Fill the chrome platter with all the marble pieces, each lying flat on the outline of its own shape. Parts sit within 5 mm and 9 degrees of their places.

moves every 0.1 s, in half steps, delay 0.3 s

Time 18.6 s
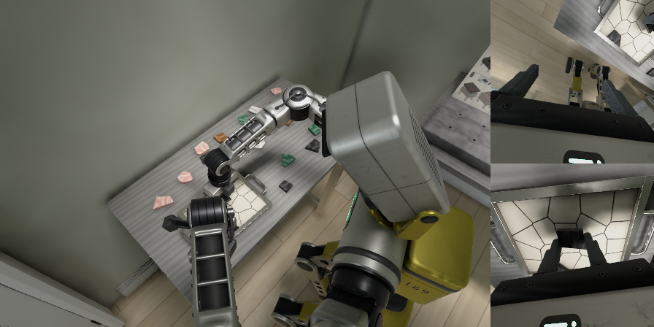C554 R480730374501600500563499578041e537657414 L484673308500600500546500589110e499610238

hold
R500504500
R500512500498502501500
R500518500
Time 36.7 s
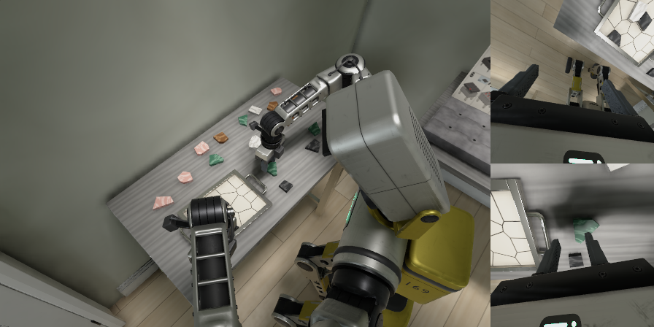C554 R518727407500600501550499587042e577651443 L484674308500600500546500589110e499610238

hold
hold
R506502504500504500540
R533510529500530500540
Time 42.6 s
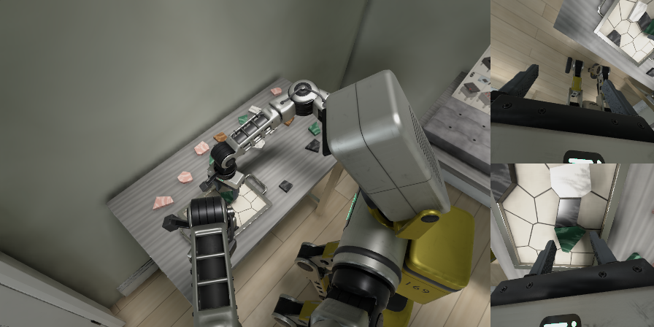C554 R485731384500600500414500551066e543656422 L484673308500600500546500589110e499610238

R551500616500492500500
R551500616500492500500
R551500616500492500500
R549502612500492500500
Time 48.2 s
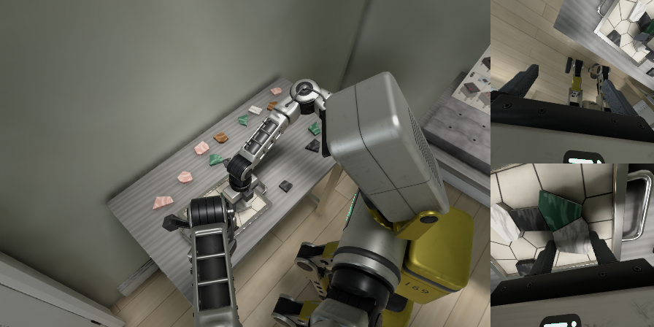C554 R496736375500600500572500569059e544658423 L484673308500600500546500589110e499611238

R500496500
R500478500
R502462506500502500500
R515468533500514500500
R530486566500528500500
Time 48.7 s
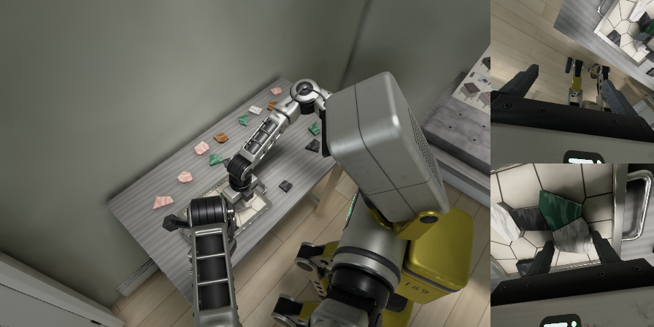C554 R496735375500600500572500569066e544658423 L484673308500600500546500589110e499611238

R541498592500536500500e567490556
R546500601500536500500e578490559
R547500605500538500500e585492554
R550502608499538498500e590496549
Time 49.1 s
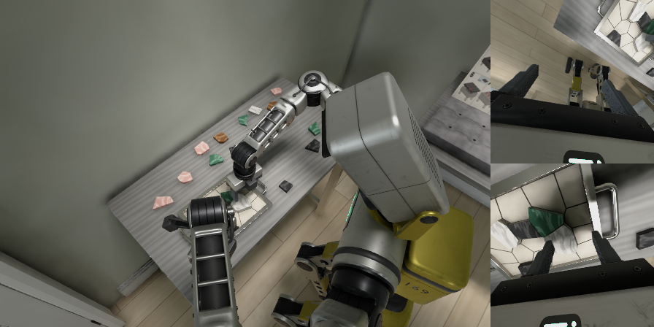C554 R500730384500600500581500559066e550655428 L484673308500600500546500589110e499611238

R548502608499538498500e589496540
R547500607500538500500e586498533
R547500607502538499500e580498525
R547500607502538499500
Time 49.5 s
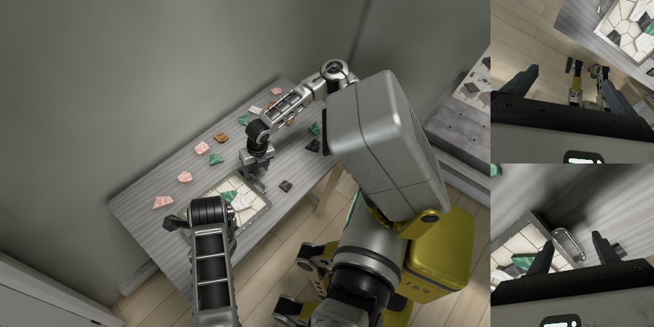C554 R511730406500600499594500535066e568653440 L484673308500600500546500589110e499610238

R547500607502536499500
R547500607500536500500
R547500607500538500500
R547500607500538500500
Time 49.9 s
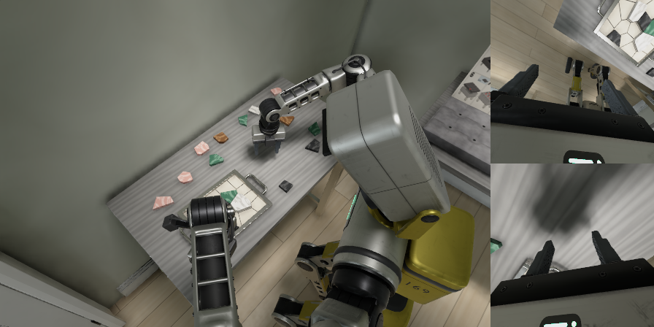C554 R521730429500600500600500507066e586653445 L484673308500600500546500589110e499610238

R547500607500538500500e542498501
R547500607501538497500e532498502
R546502601502536499500e523502501
R542506589500534500500e515506499
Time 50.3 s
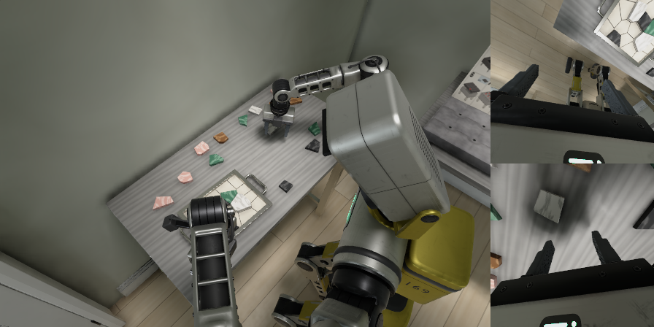C554 R531730452500600500598500479066e599654447 L484673308500600500546500589110e499610238

R532508572500532500500e506502500
R523510551502528499500
R511508528502518499500
hold
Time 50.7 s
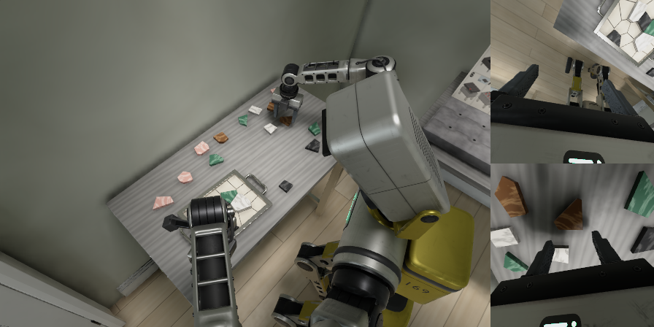C554 R541730472500600499589500455066e605654446 L484673308500600500546500589110e499610238

hold
hold
hold
R498516501500498500500
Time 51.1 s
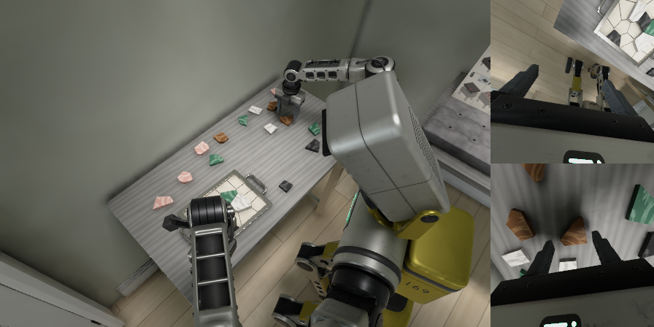C554 R543732477500600500584500445066e605655446 L484673308500600500546500589110e499610238

R498530501
R500534500
R499524498
R500514500
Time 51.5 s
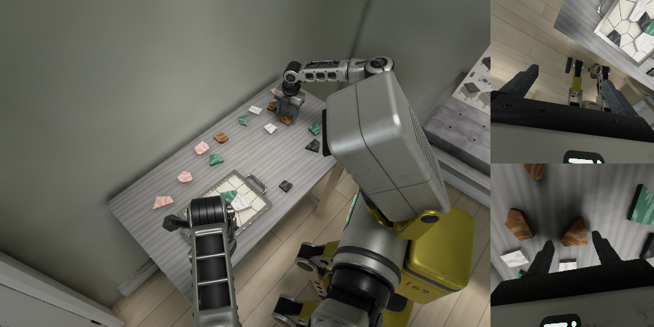C554 R543734477500600500584500446066e604655446 L484673308500600500546500589110e499610238

R500506500500500500460
R500502500500500500460
R500500500500500500460
R500500500500500500490
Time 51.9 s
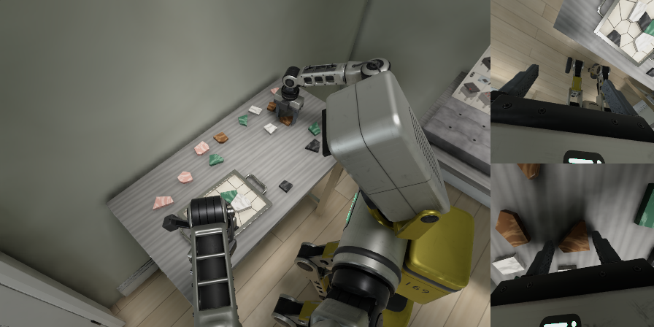C554 R543738477500600500584500446066e603657446 L484673308500600500546500589110e499610238

R500496500500500500490
R500476500500500500490
R497454497500496500500
R483448474500472500500
R466454448500446500500
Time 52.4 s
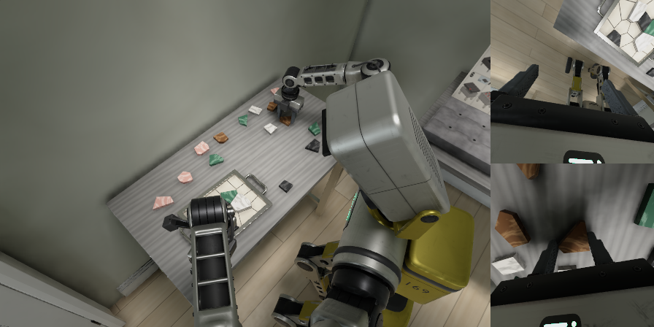C554 R543738477500600500584500446052e603657446 L484673308500600500546500589110e499610238

R449468422500430500500e484484501 Le500500500
R439484404500426500500e465486501
R434494395500424500500
R434498395500424500500
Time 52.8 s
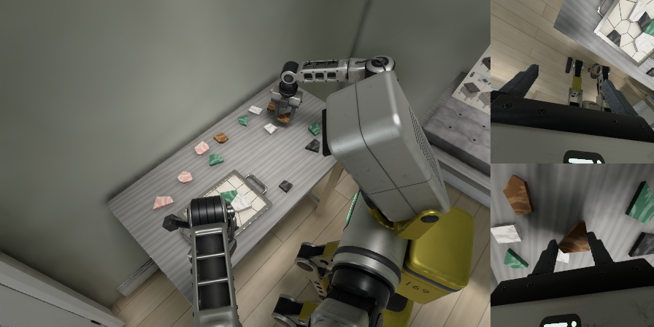C554 R538728470500600500595500469052e604654446 L484673308500600500546500589110e499610238

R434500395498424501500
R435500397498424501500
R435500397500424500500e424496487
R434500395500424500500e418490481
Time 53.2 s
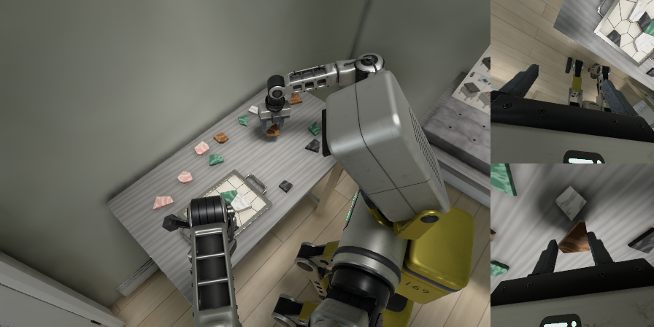C554 R524727448500600501597500525052e595652446 L484673308500600500546500589110e499610238

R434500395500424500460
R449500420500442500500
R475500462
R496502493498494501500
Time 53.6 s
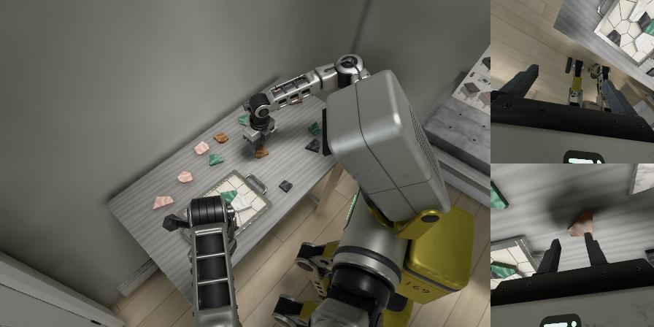C554 R510727426500600500568500573040e579652444 L484673308500600500546500589110e499610238

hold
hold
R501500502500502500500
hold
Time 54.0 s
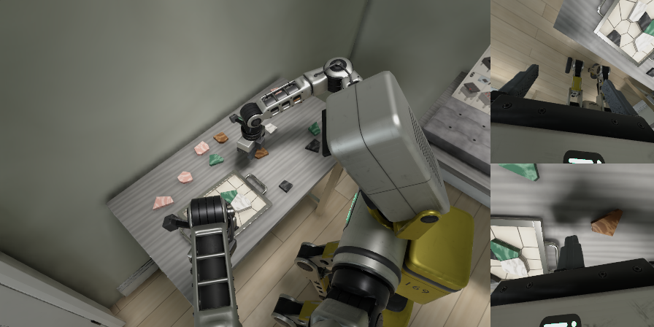C554 R505727418500600500552500585000e570652441 L484673308500600500546500589110e499610238

R501500502500502500540
R514508523500516500540
R532518553500538500540
R541524569500548500533
R538522563500548500500
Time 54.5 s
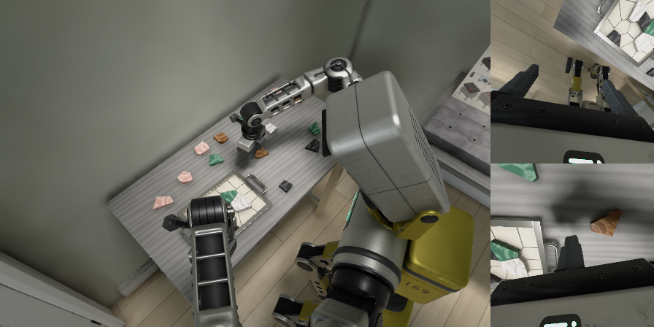C554 R505727418500600500553500585002e571652441 L484673308500600500546500589110e499610238

R523514539500532500500
R509506516500514500500
hold
hold
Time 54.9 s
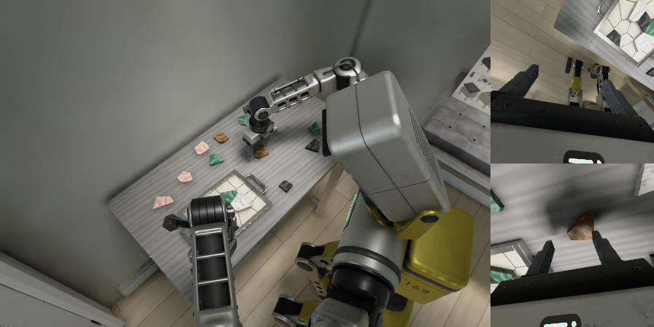C554 R512731430500600500576500565066e580654444 L484673308500600500546500589110e499610238

R500516500
R500530500
R502534499
R500524500
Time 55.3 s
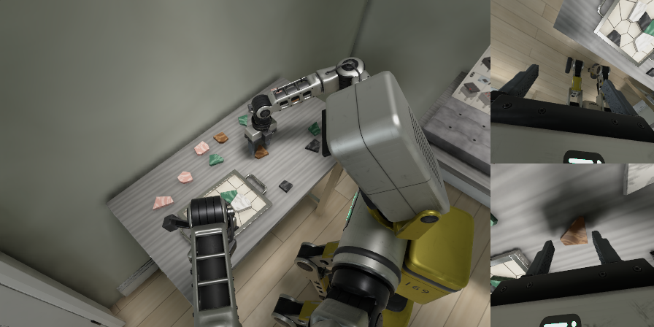C554 R514732432500600500580500560066e581655444 L484673308500600500546500589110e499610238

R500514500e493500498
R500506500500502500460
R500500500500502500460
R500500500500500500460
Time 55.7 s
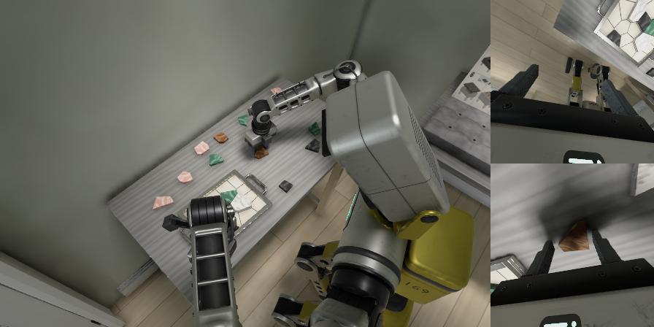C554 R514738432500600500580500560066e580657444 L484673308500600500546500589110e499610238

R500500500500500500490
R500496500500500500490
R500478500500500500490
R496456495500496500500
R485448473500474500500
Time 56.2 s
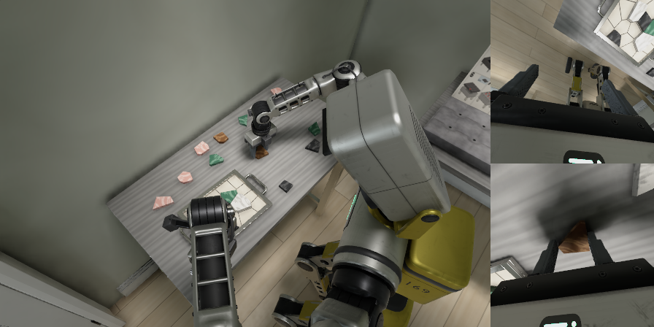C554 R514738432500600500581500559052e580657444 L484673308500600500546500589110e499610238

R468452447500448500500
R451468421500432500500e441486479
R440484406500428500500e418490468
R435494399500428500500e414500461
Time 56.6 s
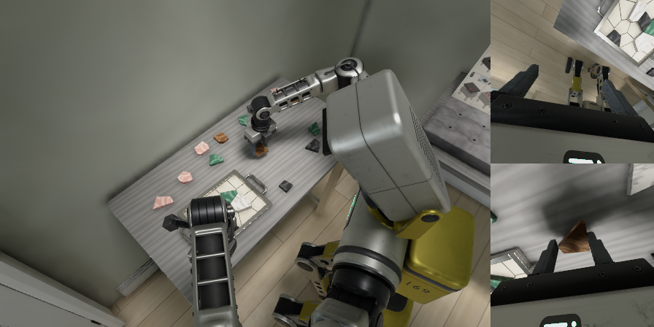C554 R512731430500600500576500565052e580654444 L484673308500600500546500589110e499610238

R435498397500428500500e413504453
R437500397500426500500e415506446
R437502397500426500500e419508438
R435500397498426501500e421508431
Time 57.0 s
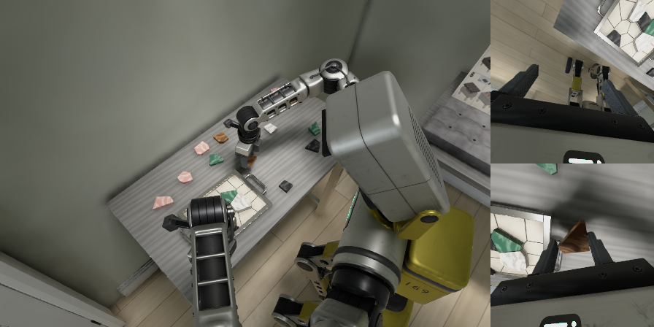C554 R500727412500600500534500594052e565652438 L484673308500600500546500589110e499610238

R435498397499428503500e425506424
R435498397499428503500
R437500398500428500500
R441504404500428500500
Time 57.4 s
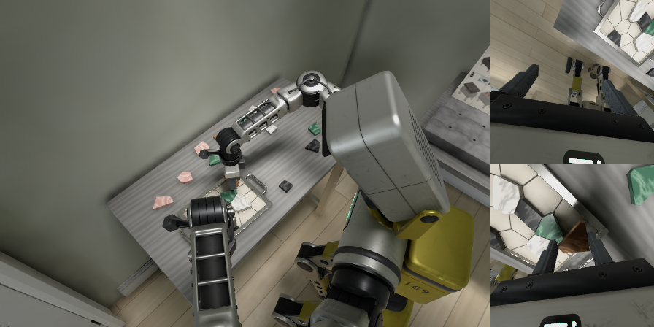C554 R487727390501600500480500598052e547654425 L484673308500600500546500589110e499610238

R446508412501430502500
R457514432501436502500
R470518453501446502500
R484514478499466503500
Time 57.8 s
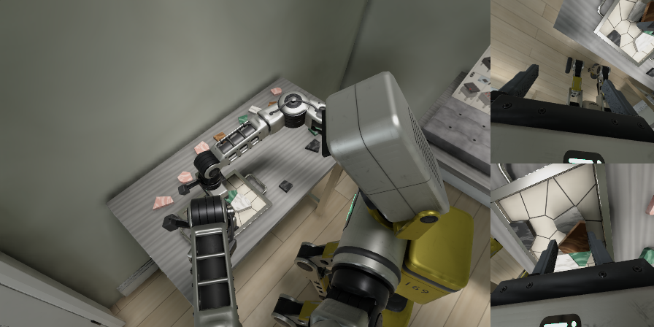C554 R473727369501600500434501575052e533657406 L484673308500600500546500589110e499610238

hold
R499500503500498500500
hold
hold
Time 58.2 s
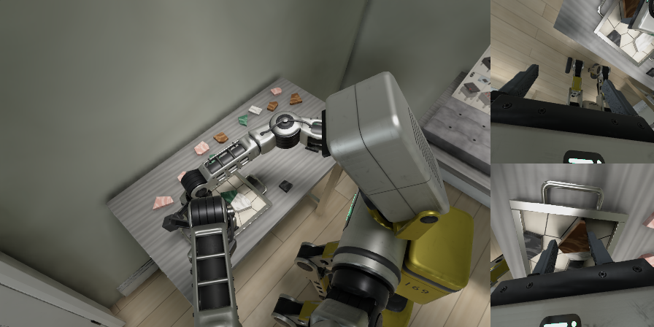C554 R466730358500600500410500544052e528661393 L484673308500600500546500589110e499610238

R500504500
R500508500500502500500e499498496
R503516501e499500498
R503520503
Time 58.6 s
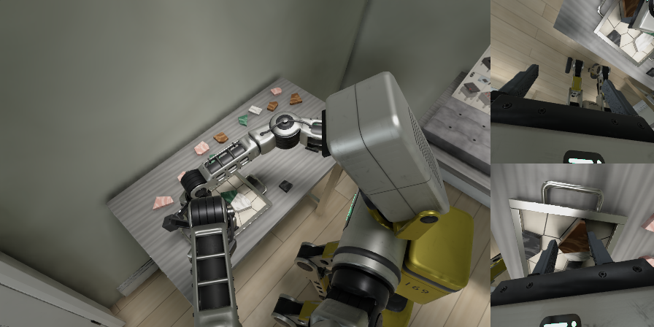C554 R466730358500600500410500543052e528661393 L484673308500600500546500589110e499610238

R501520502
R498514501
hold
R500502500
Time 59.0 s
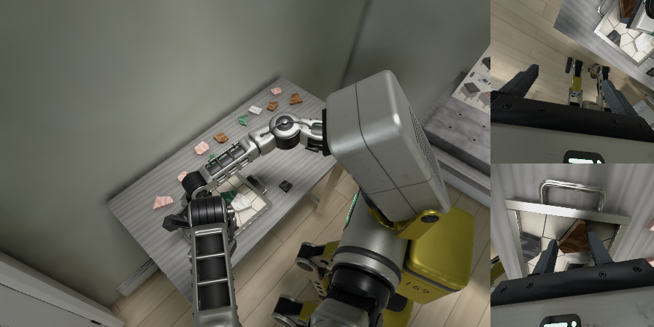C554 R466733358500600500410500544052e528662393 L484673308500600500546500589110e499610238

hold
hold
R500500500500500500510
R500500500500500500507
hold
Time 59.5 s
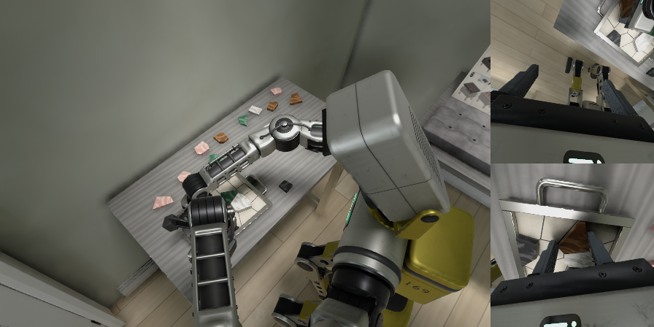C554 R466735358500600500410500544052e528663392 L484673308500600500546500589110e499610238

hold
R500488500
R500468500
R515464514
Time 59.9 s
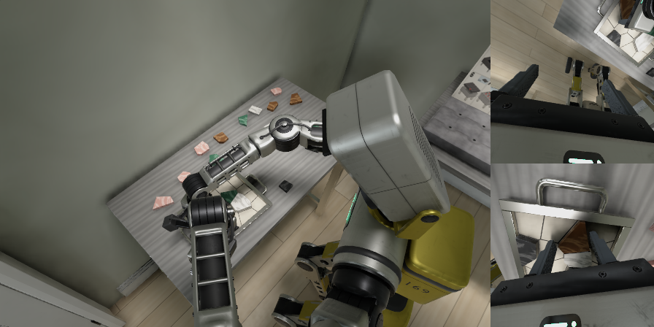C554 R466735358500600500410500544059e528663392 L484673308500600500546500589110e499610238

R541480541500504500500
R567496569500508500503e539478599
R582500583500508500500
R590500588499508498500
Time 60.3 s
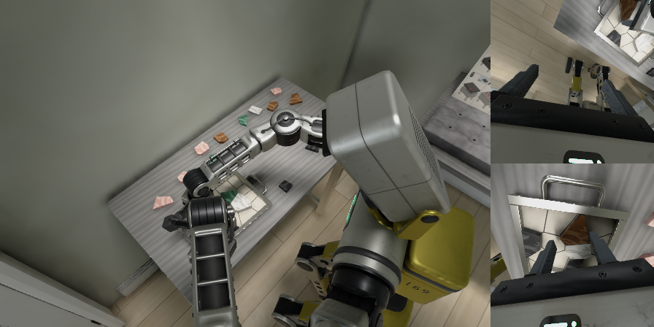C554 R468730360500600500410500544059e528660395 L484673308500600500546500589110e499610238

R591500590499508498500
R591502592499508498500e582486591
R591502590499508498500e588484583
R589500591499508498500
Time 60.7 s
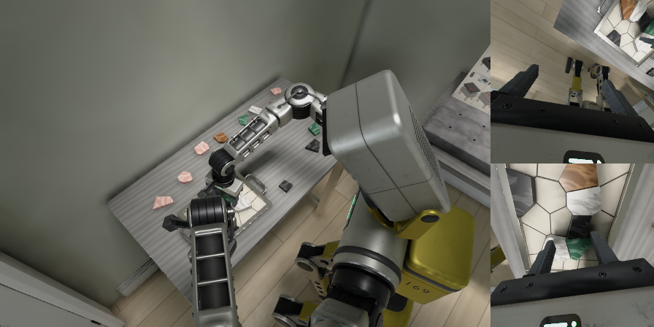C554 R486730377499600500413499550062e539656417 L484673308500600500546500589110e499610238

R591500590501510497500
R591500590502510499500
R591502590500508500500
R591500590499508498500e617494536
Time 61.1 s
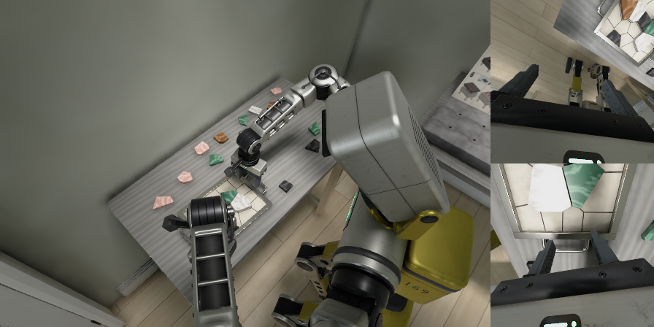C554 R505730396500600499417500555062e559654435 L484673308500600500546500589110e499610238

R589500591499508498500e617494523
R589500591502508499500e616498513
R591502590502508499500e619504503
R591500590499508498500
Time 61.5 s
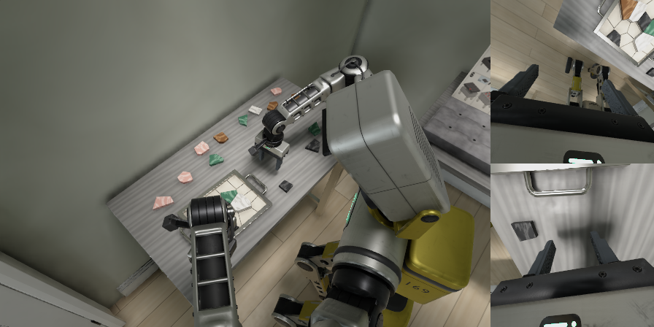C554 R524730415500600500420500560062e584653445 L484673308500600500546500589110e499610238

R589500591499508498500
R589500591500508500500
R591500590502508499500
R587502587502510499500
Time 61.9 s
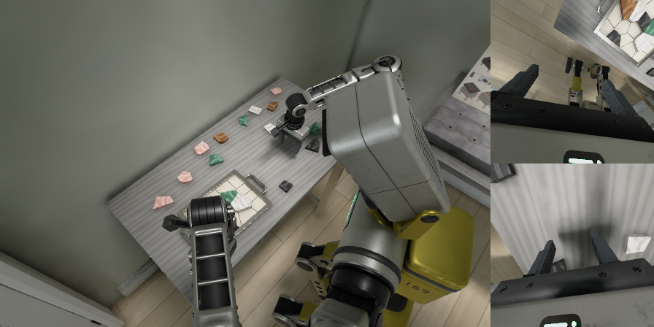C554 R544730434500600499424500565062e609653446 L484673308500600500546500589110e499610238

R581504581502508499500
R569506568500508500500
R553510552499508498500
R532510534
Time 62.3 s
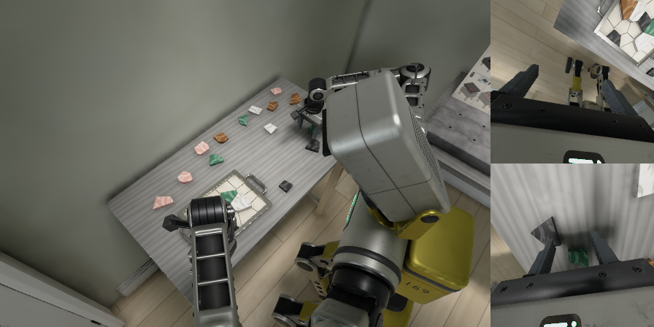C554 R563730453500600500428500570062e629655440 L484673308500600500546500589110e499610238

R513506515502502499500
hold
R500500500
hold
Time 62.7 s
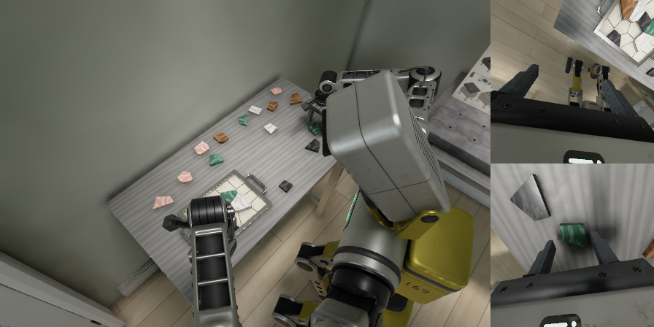C554 R572732463500600499431500572062e636656437 L484673308500600500546500589110e499610238

R498508501
R500524500
R500532500
R500526500
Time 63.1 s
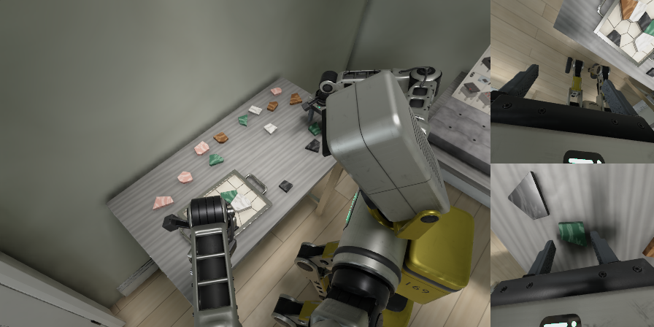C554 R573732463500600500431500573062e636656436 L484673308500600500546500589110e499610238

R498516501
hold
R500502500500500500460
R499500498500500500460
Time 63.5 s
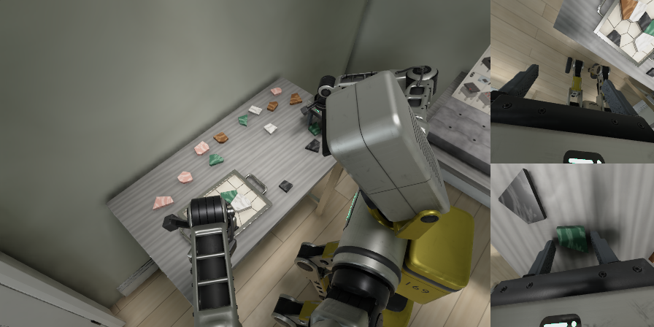C554 R573737463500600500431500573062e635656437 L484673308500600500546500589110e499610238

R500500500500500500460
R500500500500500500490
R500488500500500500490
R500466500500500500490
R487450485500492500500
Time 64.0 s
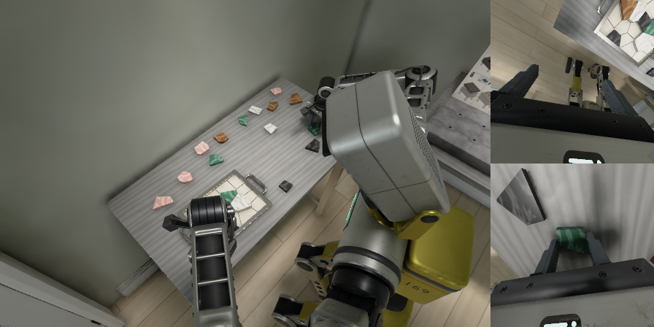C554 R572738463500600500431500573047e634656438 L484673308500600500546500589110e499610238

R464450461500480500500
R442462437500470500500
R425480417500466500500
R415492406498464501500
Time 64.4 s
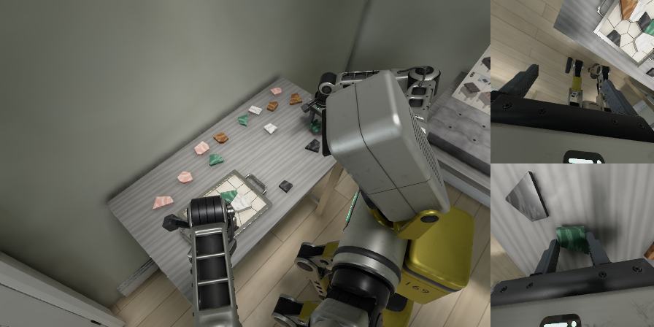C554 R572732462500600500430500571047e636656437 L484673308500600500546500589110e499610238

R411498403498464501500e414490532 Le501500502
R411500401500464500500
R411498403500464500500
R413500402498464501500
